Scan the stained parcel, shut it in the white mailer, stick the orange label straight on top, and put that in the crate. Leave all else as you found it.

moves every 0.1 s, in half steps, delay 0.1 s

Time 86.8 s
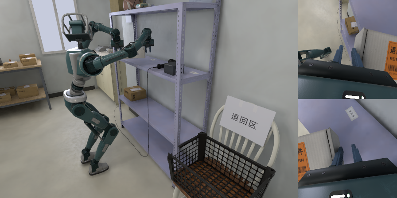C523 R496564689501584554600499500027e464549600 L427564688498584555600501502027e371507706

B486476500
B484474500
B483472500
B482471500
B482470499
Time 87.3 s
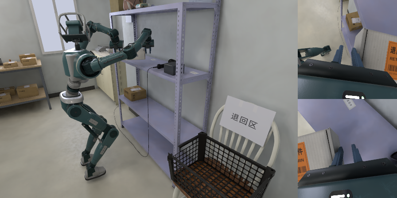C523 R496564673501584554600499500027e465549584 L427564672498584555600501502027e371507690

B481468499
B480467500
B479466500
B478464500
B478463500
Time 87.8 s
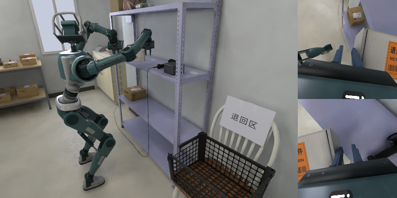C523 R496564652501584554600499499027e465549563 L427564651498584555600501501027e371507669

B478463500
B477462500
B477462500
B476461500
B476460500
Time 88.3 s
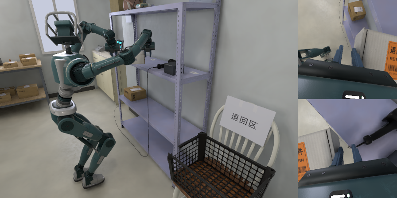C523 R496564628501584554600499499027e465549539 L427564626498584555600501502027e371507645

B475459500
B476460500
B476460500
B475459499
B475459499
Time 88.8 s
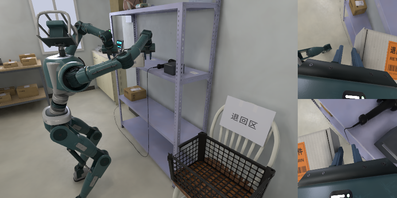C523 R496564602501584554600499499027e465549514 L427564601498584555600501501027e371506620

B476460500
B476460500
B476461500
B476461500
B477461500
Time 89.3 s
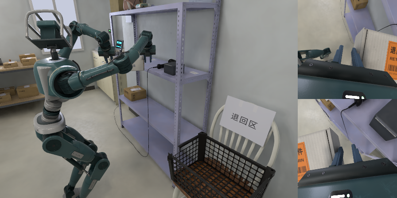C523 R496564576501584554600499499027e464549488 L427564575498584555600501501027e371507594

B478462500
B478464500
B478465500
B479465500
B480466500
